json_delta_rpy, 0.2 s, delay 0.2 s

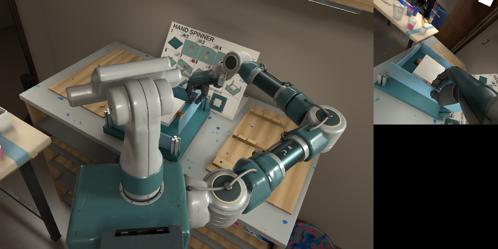R 560 -196 1029, 2 5 -100, 53 84 6, 0, tips 15 40 124, 23 54 125, 7 54 125, -10 42 56, -22 42 51. Base. Camera -275 -7 1708, 72 -14 -68, -11 -99 9

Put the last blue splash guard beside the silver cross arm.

{"arm": {"position": {"x": 0.5, "y": -0.4, "z": -5.1}}}
